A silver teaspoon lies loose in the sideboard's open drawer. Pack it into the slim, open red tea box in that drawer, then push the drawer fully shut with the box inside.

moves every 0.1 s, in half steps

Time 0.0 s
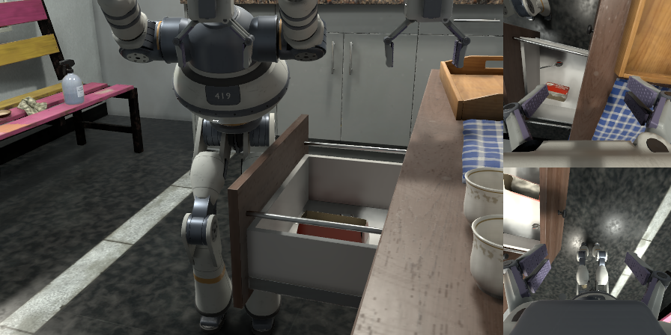C522 R479555527500600500401500512120e422512560 L584558525500600500599500488120e521515546

hold
Le500492506
Le501480513
L500500500500500500460e501472518
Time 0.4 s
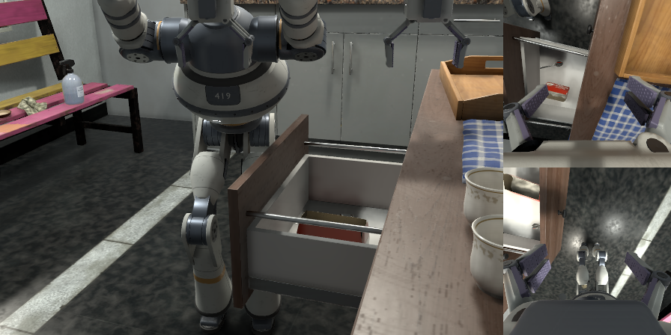C522 R479555527500600500401500512120e422512560 L584558525500600500599500488117e521514547

L487500493500504500460e493484513
L472504480499512501460e482500504
L447510465497524503460e465512501
L426520452496532504460
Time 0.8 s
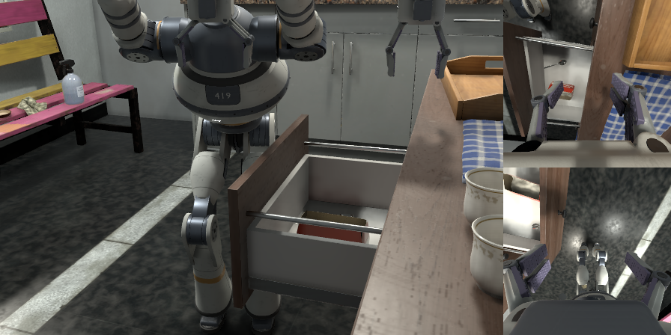C522 R479555527500600500401500512120e422512560 L577559521499600499598501478080e518512549

L413532448496538504460
L412542449494542506460
L416552456494542506460
L419558462496540507483
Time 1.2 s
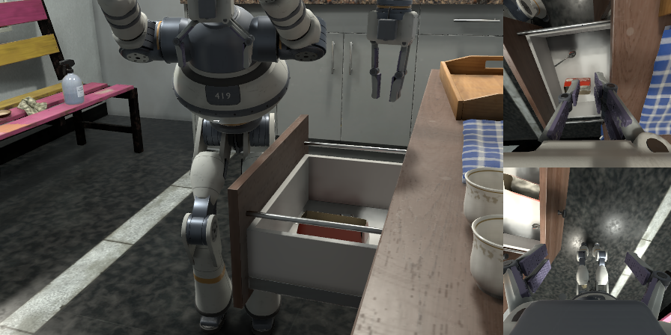C522 R479555527500600500401500512120e422512560 L561567512495600497588503453024e508515550

L421566468496540507500e464504515
L425572472494542506500e478482524
L430576479494542506500e490472527
L435578485494542506500e494478520
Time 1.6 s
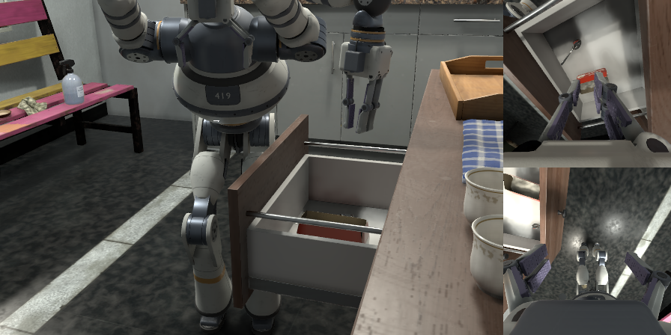C522 R479555527500600500401500512120e422512560 L548580507491600496574504433024e503514553

L441584491494540506500e498488510
L445590495494540506500e499498501
L452594505494540506500e509498497
L457596511494542506500e524492493
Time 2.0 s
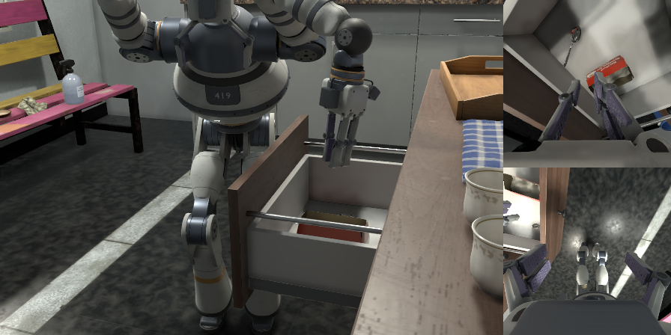C522 R479555527500600500401500512120e422512560 L536599506486599496550504414024e503513554

L467596521494542506500e534492489
L474596531494540506500e533502482
L491592545494540506500e534510478
L508586560494540506500e544508477
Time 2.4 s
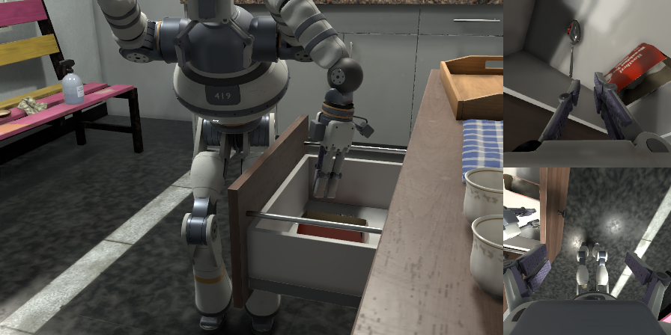C522 R479555527500600500401500512120e422512560 L532617513481598497525502403024e509514551

L522566560496534504500
L525544551497526503500
L518520533497516500500
hold
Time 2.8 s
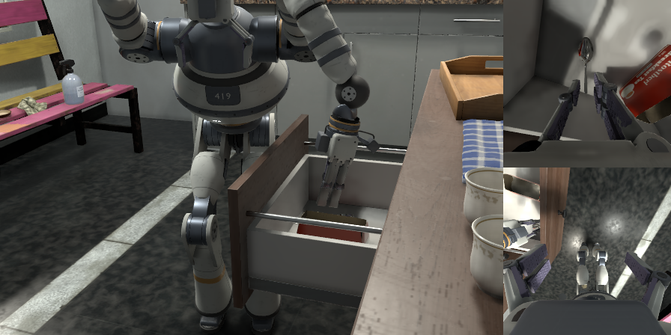C522 R479555527500600500401500512120e422512560 L536625521479598498509500400024e518514548

L503500503500502500500
hold
hold
L499514501
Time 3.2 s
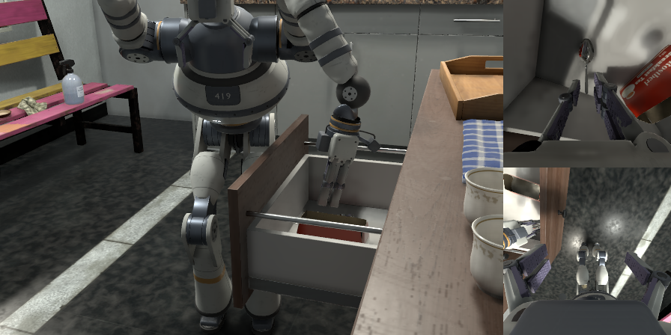C522 R479555527500600500401500512120e422512560 L536625521479598498509500400024e519514548

L494528503
L491544503500502500500
L490548501e505532479
L492542500
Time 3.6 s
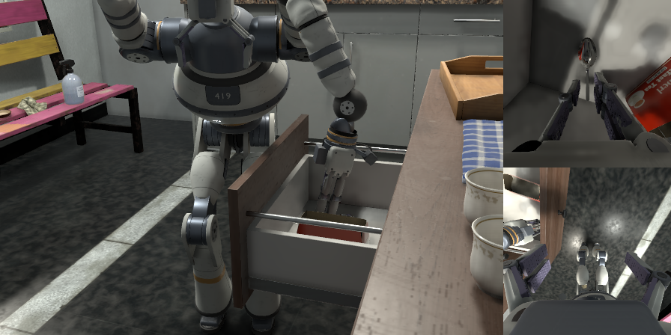C522 R479555527500600500401500512120e422512560 L535634522479598499508500400024e520518544

L494528500
L497514500
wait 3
L500502500500500500476
hold
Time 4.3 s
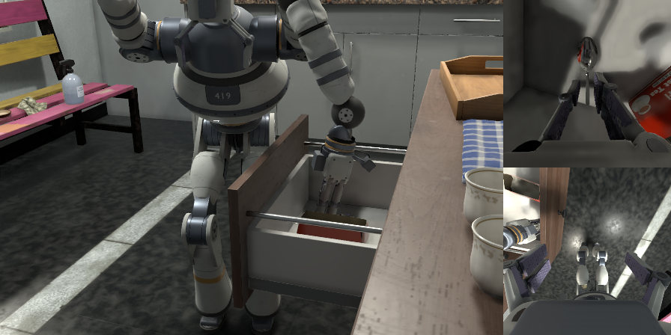C522 R479555527500600500401500512120e422512560 L534636522479598498508500400024e521521543

hold
hold
hold
hold
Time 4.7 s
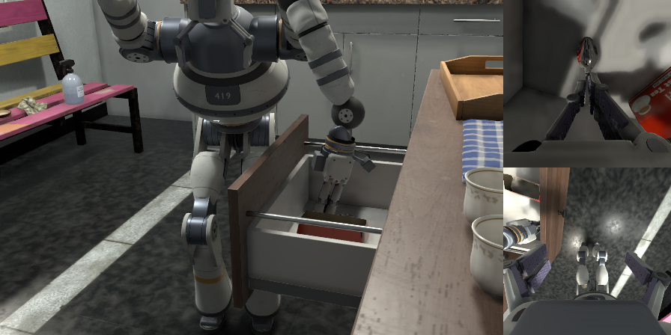C522 R479555527500600500401500512120e422512560 L534636522479598498508500400005e521521543

L500502500
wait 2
R482500501 L504484496499504496500
R460500502 L509464489499508490500
R429500502 L512438475496516482500
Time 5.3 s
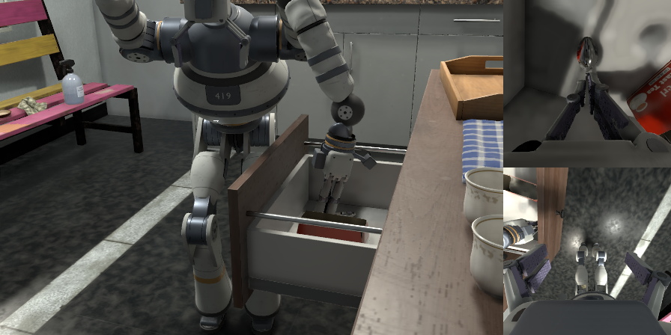C522 R477555527500600500401500512120e418512561 L535635521480598498507499400005e519519544

R409500504 L512424463496522476500e454460539
R395500504 L511418451496524473500e461460540
R391498506 L511418445495524472500e466468536
R392498504 L509426441496526470500e459484529
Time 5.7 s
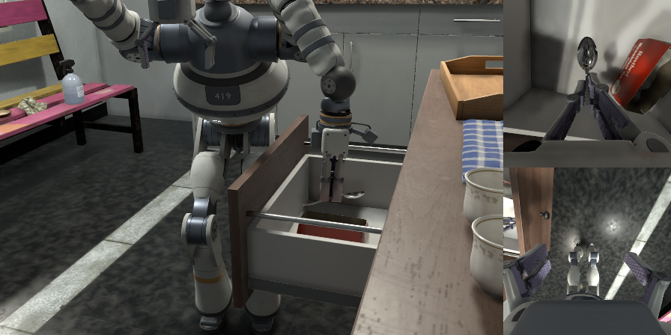C522 R460555528500600499401501512120e402513564 L537621514495600497493497400005e511512551

R392500504 L507430438495526472500e466492522
R392502504 L504434432495526472500e476496515
R392500504 L501438426495524472500e487500507
R392498504 L494450416495524472500e494510494
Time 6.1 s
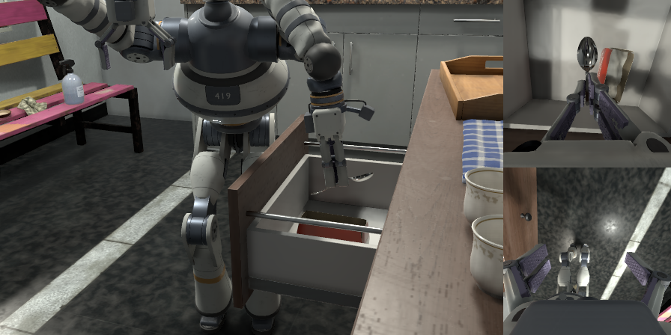C522 R437555529501600499401501512120e386516570 L538606500515599493474498404005e506511555

R395500504 L489468411495524474500e502522482
R414500503 L483496428495520480500e502526479
R436500503 L482518453496514484500e500526480
R466500500 L488522479
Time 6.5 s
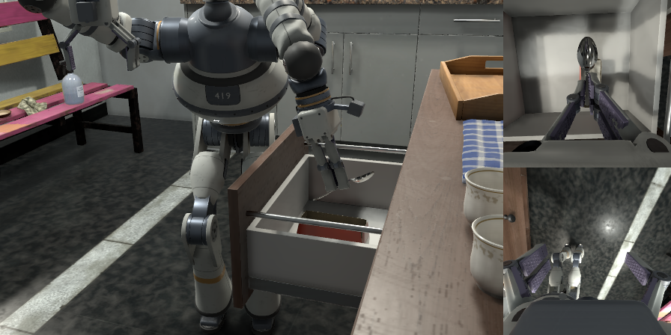C522 R420555529501600500401501512120e376519576 L536603487529595488461500408005e506515551

R486500500 L494512491497504497500
hold
hold
hold
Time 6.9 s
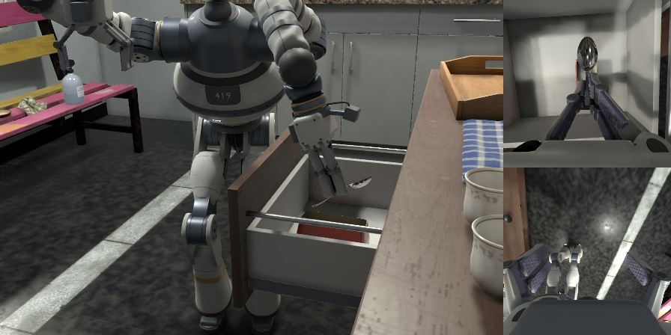C522 R418555529500600500401500512120e376520577 L535604485530595486460500408005e506516550

L499512501
L497526500e509508492
L493548501e512518483
L490560501e512524480
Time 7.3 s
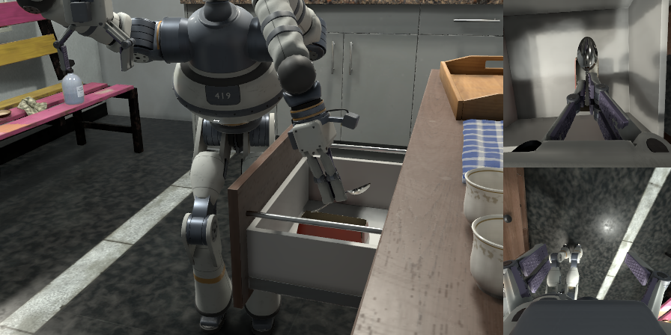C522 R418555529500600500401500512120e376520577 L535609485530595487460500408005e507518549

L487568504e502530482
L486570505500500500500
L489562505
L493552504
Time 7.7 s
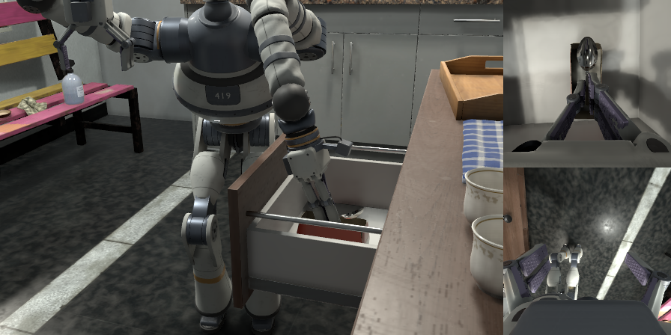C522 R418555529500600500401500512120e376520577 L532622486530595487460500408005e506525545

L499536501e509518489
L500522500e513510490
L500510500
hold
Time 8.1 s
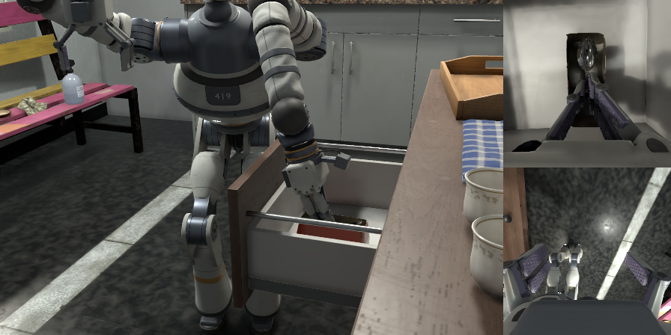C522 R418555529500600500401500512120e376520577 L532627486530595487460500408005e508527544

hold
L500500500500500500510
L500500500500500500507
hold
hold
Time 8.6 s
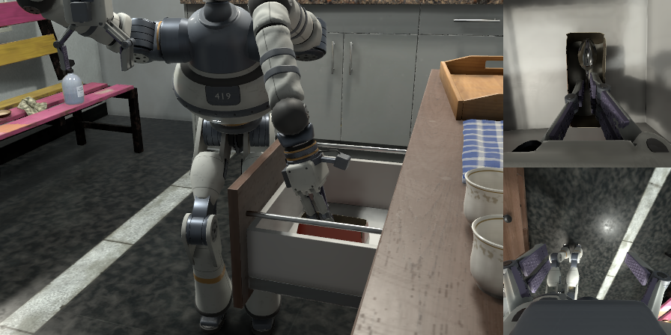C522 R418555529500600500401500512120e376520577 L532627486530595487460500408016e508527543

hold
hold
hold
hold
L500488500500500500487
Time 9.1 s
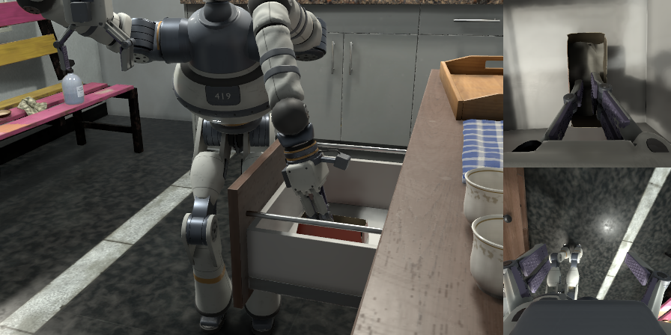C522 R418555529500600500401500512120e376520577 L532627486530595487460500408010e508527544

L500474500
L500452500
L500438500
L493420493506506497500
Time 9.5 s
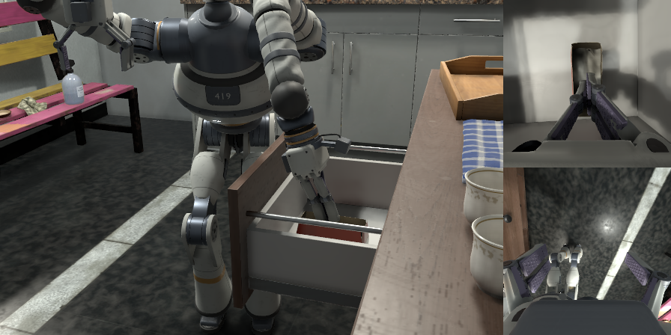C522 R418555529500600500401500512120e376520577 L532619486530595487460500408000e508522546

L483410488513514493500
L473400487519522490500
L463398491521526488500
L456400501526528486500
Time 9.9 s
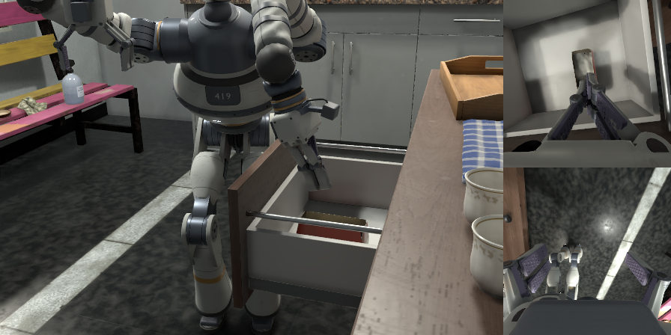C522 R419555529500600500401500512120e376520577 L526599484534594493447513416000e508516549

L449406511526530486500e500486508
L443416525526530486500e506482509
L440424536526530486500e508480511
L434442550526528486500e501484513
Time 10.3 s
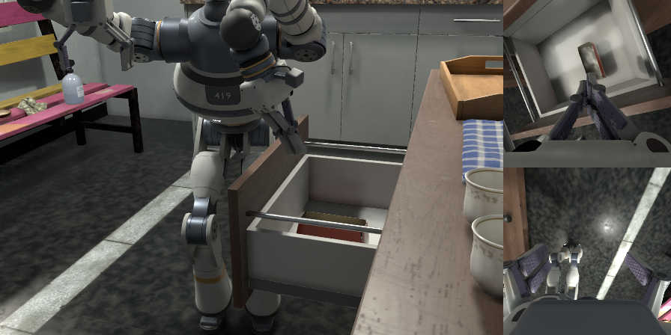C522 R418555529500600500401500512120e376520577 L516583489542591500434531431000e508513552

L431456558526528486500e500486514
L431476570526528486500e496488513
L432494574526530486500e496494507
L435518577526530486500e494506497
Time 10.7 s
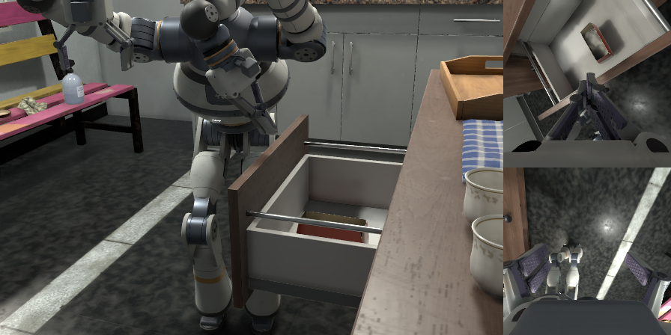C522 R418555529500600500401500512120e376520577 L503579502551586505426547451000e507510554

L441542571527530488500e495522486
L454568556527528488500e496544470
L466590539526528489500e495566455
L484604513524528488500e494586450
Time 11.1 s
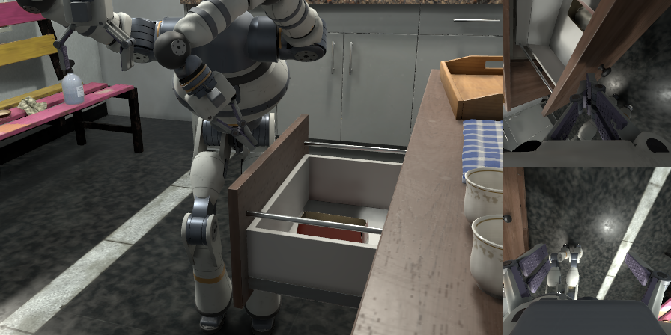C522 R418555529500600500401500512120e376520577 L494592512559580508424559474000e506517550

L500604492523528489500e485592456
L510586479519524490500
L512560478513516493500
L507532485506510497500
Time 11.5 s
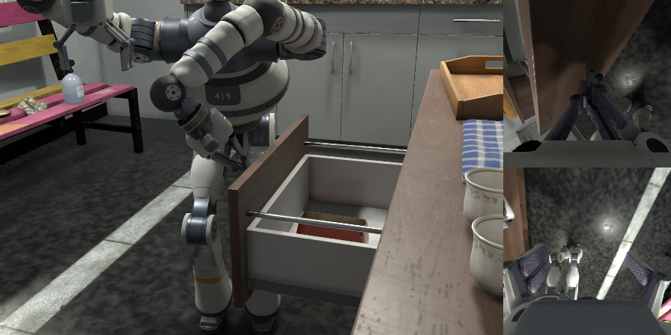C522 R418555529500600500401500512120e376520577 L496607508566575509426566492000e503532543

L503512492503504500500
L499502499
hold
hold
L509500497
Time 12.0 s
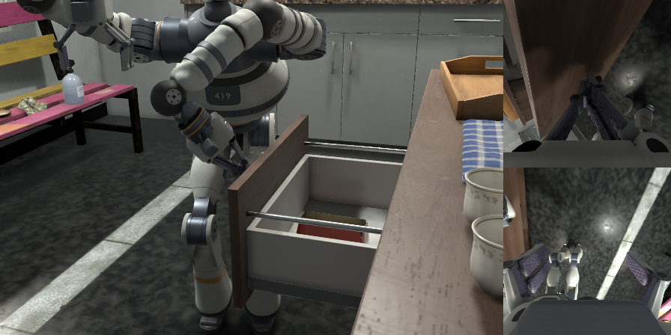C522 R418555529500600500401500512120e376520577 L496608508566575509425566493000e503534543

L520500492
L538500485497500497500
L557500478497500494500
L578500471495500486500
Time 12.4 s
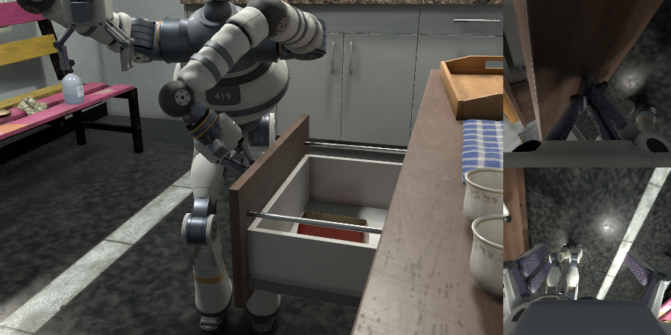C522 R418555529500600500401500512120e376520577 L501608506566574508426567493000e506533542

L602500465492500477500
L612498463490500473500
L614496465490500473500
L614494468490498473500
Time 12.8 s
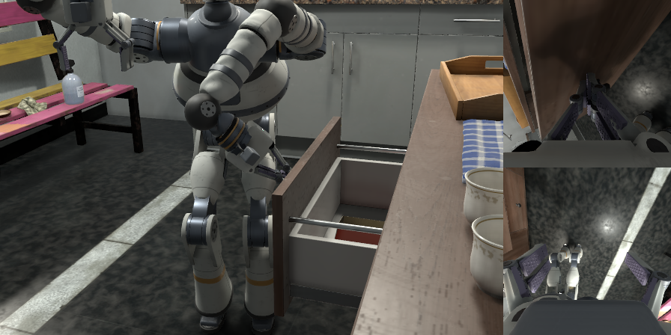C522 R418555529500600500401500512120e376520577 L520608499577564504436576489000e511533540

L615494469489498472500e534508489
L615492472489500472500
L616494471488500473500
L616494471489500477500
